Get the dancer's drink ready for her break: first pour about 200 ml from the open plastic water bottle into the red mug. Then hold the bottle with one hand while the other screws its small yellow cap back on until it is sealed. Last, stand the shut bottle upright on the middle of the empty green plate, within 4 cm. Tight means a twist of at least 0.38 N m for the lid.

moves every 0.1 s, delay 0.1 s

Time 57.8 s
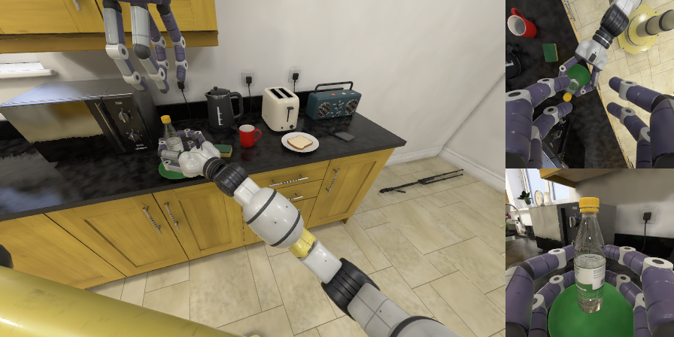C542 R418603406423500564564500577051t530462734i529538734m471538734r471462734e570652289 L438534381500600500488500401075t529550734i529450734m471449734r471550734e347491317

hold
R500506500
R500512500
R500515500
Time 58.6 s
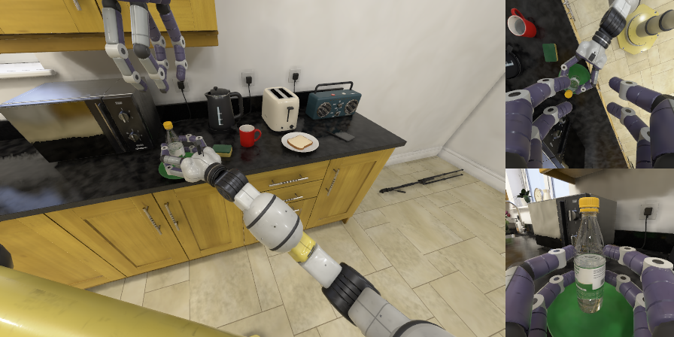C542 R418609406423500564564500577051t530462734i529538734m471538734r471462734e570655287 L438534381500600500488500401075t529550734i529450734m471449734r471550734e347491317

hold
hold
Rt500511497i501486496m501486497r501514496
Rt500501500i500499500m500499500r500501500
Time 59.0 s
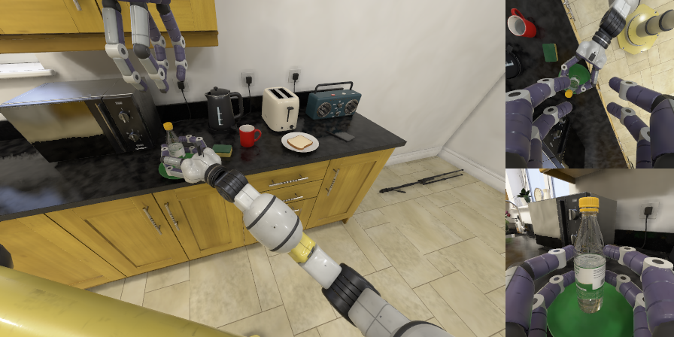C542 R418610406423500564564500577051t530462734i529538734m471538734r471462734e570655287 L438534381500600500488500401075t529550734i529450734m471449734r471550734e347491317

R501500500t500498500i500502500m500502500r500498500
Rt500496500i500503500m500503500r500497500
Rt500490500i500509500m500509500r500490500
Rt500476500i500524500m500524500r500476500
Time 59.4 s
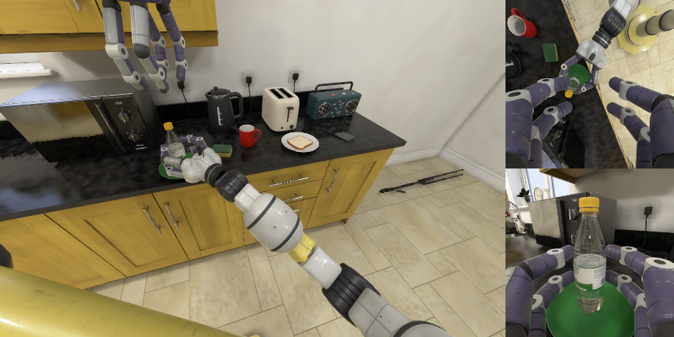C542 R418610406423500564564500577058t530458734i529542734m471542734r471458734e570655287 L438534381500600500488500401075t529550734i529450734m471449734r471550734e347491317

Rt500469500i500531500m500531500r500468500
R500500499r500476500
R503500497t500490500r500489500
R508500493t500498500
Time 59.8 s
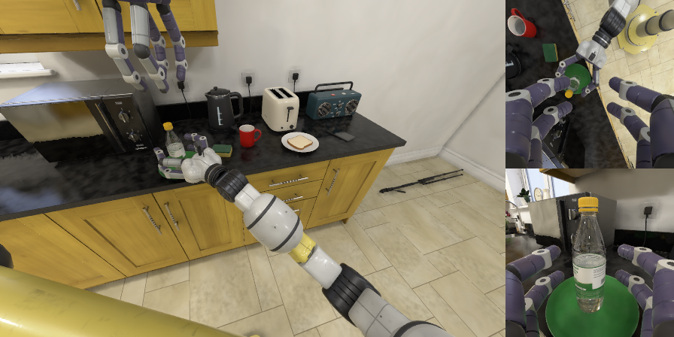C542 R418610406423500564564500577119t530427734i529572734m471571735r471427735e571655287 L438534381500600500488500401075t529550734i529450734m471449734r471550734e347491317

R514500489
R518499486e521508494
R523500482e526510492
R526499478e527512488
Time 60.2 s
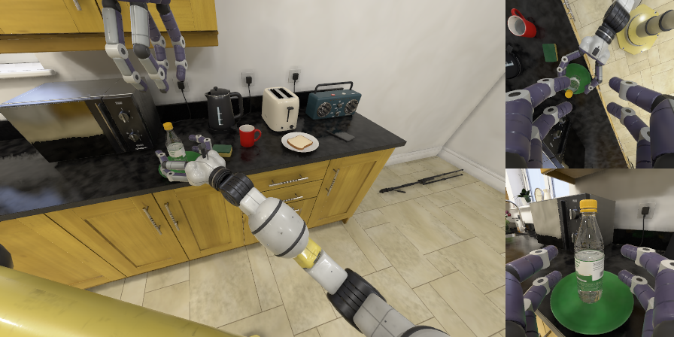C542 R424610401424500564564500576125t530425735i529575734m471575734r471425735e576658284 L438534381500600500488500401075t529550734i529450734m471449734r471550734e347491317

R529496476e528512487
R530491476
R528486477
R523481480
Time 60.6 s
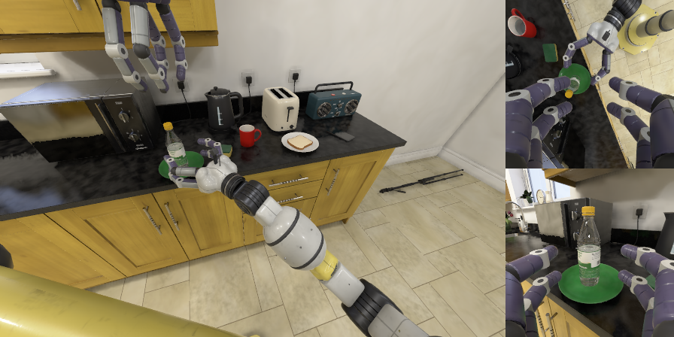C542 R437608391424500565565500576125t530425735i529575734m471575734r471425735e586664278 L438534381501600500488500401075t529550734i529450734m471449734r471550734e347491317

R518481484
R514482488
R510486492e513495505
R507489494e511495505
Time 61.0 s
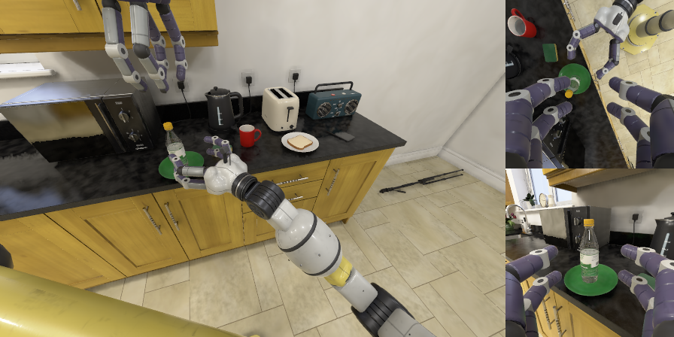C542 R445600383424501564564500576125t530425735i529575734m471575734r471425735e593665276 L438533381500600500488500401075t529550734i529450734m471449734r471550734e347491317

R504495497e506498502
Re502499500 L500500500
hold
hold
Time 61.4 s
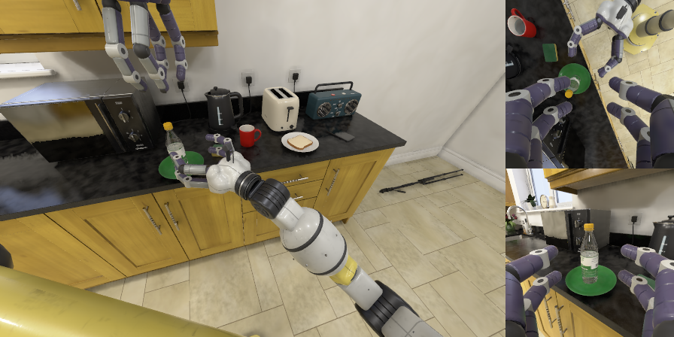C542 R447598382423501564564500577125t530425735i529575734m471575734r471425735e595664277 L438534381500600500488500401075t529550734i529450734m471449734r471550734e347491317

hold
hold
hold
hold
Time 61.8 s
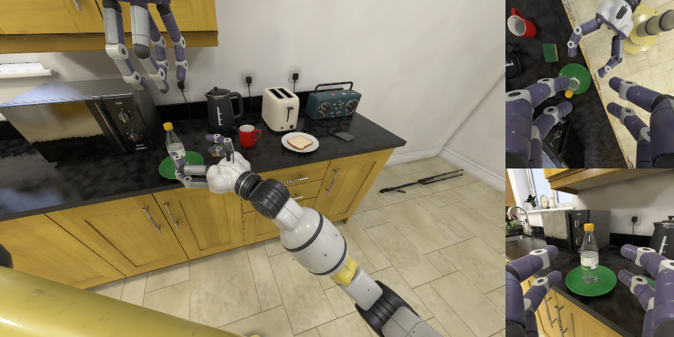C542 R447598382423500564564500577125t530425735i529575734m471575734r471425735e595664277 L438534381500600500488500401075t529550734i529450734m471449734r471550734e347491317

hold
hold
hold
hold
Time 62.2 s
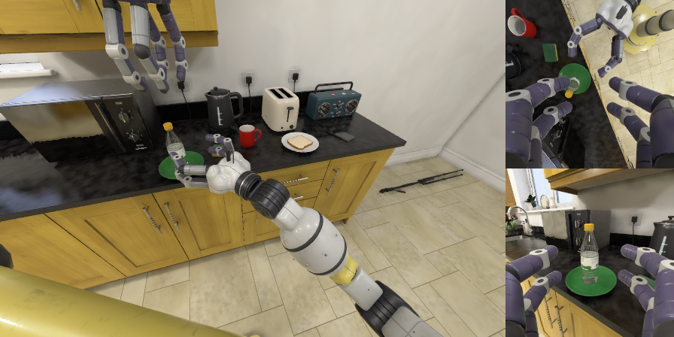C542 R447598382423500564564500577125t530425735i529575734m471575734r471425735e595664277 L438534381500600500488500401075t529550734i529450734m471449734r471550734e347491317

hold
hold
hold
hold
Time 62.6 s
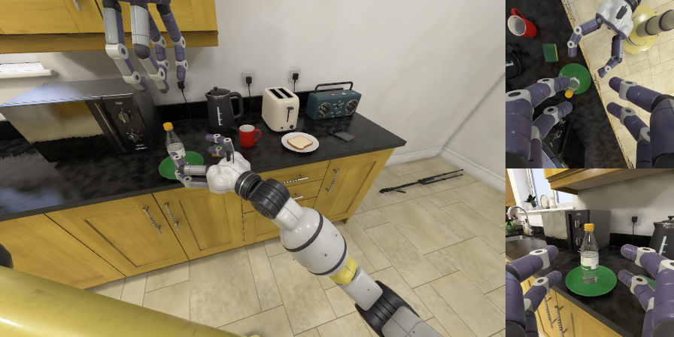C542 R447598382423500564564500577125t530425735i529575734m471575734r471425735e595664277 L438534381500600500488500401075t529550734i529450734m471449734r471550734e347491317

hold
hold
hold
hold
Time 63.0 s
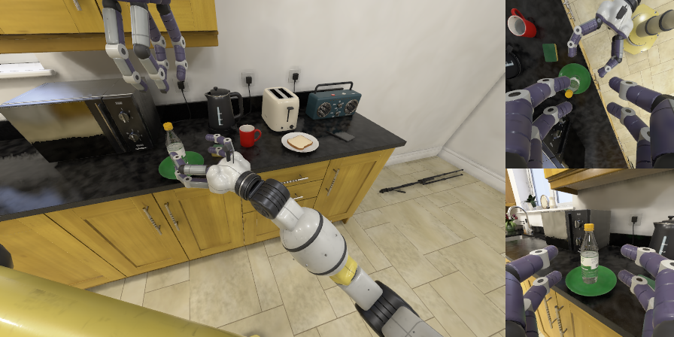C542 R447598382423500564564500577125t530425735i529575734m471575734r471425735e595664277 L438534381500600500488500401075t529550734i529450734m471449734r471550734e347491317

done
